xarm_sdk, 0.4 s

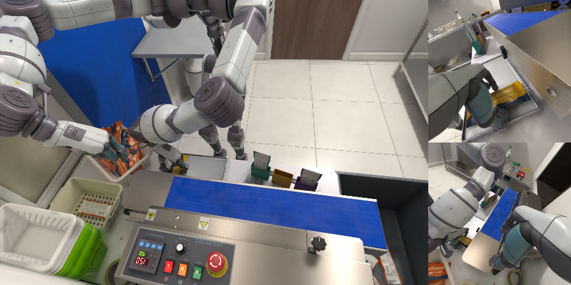R 745 -68 396, -11 -13 -98, -16 98 -11, 48, tips 21 11 154, 21 105 155, 9 54 93. L 565 -40 15, 20 3 -98, 13 -99 -1, 35, tips 23 -19 142, 23 -95 140, 9 -54 86. Base. Camera 985 414 916, -55 -29 -79, -32 94 -12
right.set_servo_cartesian([745.0, -68.4, 395.9, -173.5, -7.6, -171.7])
right.set_gripper_position(344)
right.move_thumb(21.3, 11.0, 153.5)
right.move_index(21.2, 104.9, 154.8)
right.move_middle(9.0, 54.2, 92.7)
left.set_servo_cartesian([564.8, -39.8, 14.9, -179.6, -12.0, 7.6])
left.set_gripper_position(247)
left.move_thumb(23.1, -19.4, 141.9)
left.move_index(23.4, -94.7, 140.0)
left.move_middle(8.8, -54.0, 86.5)
base.move(0.0, 0.0, 0.0)

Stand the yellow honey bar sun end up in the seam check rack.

right.set_servo_cartesian([745.2, -68.6, 396.0, -173.5, -7.6, -171.7])
right.set_gripper_position(348)
right.move_thumb(21.2, 11.0, 153.6)
right.move_index(21.6, 104.6, 155.1)
right.move_middle(9.0, 54.2, 92.9)
left.set_servo_cartesian([564.6, -39.7, 17.5, -179.7, -11.9, 7.7])
left.set_gripper_position(127)
left.move_thumb(23.0, -25.4, 141.0)
left.move_index(24.5, -88.6, 138.0)
left.move_middle(8.8, -54.3, 84.2)
base.move(-0.1, 0.0, 0.0)
